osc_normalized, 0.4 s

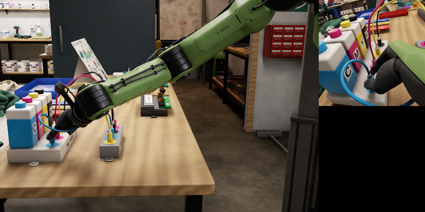R 315 -723 72, 24 -67 -70, -93 -36 3, 3, tips 16 34 124, 16 59 125, 7 45 63, -10 43 56. Base. Camera 1031 -62 388, -88 -41 -24, -42 91 1

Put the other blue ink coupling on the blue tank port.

[-0.002, 0.004, -0.020, 0.001, 0.005, 0.036, 1.00, 0.004, 0.047, -0.022, 0.011, -0.051, -0.026, 0.000, 0.000, 0.000, 0.000, 0.000, 0.000, 0.000, 0.000, 0.000]
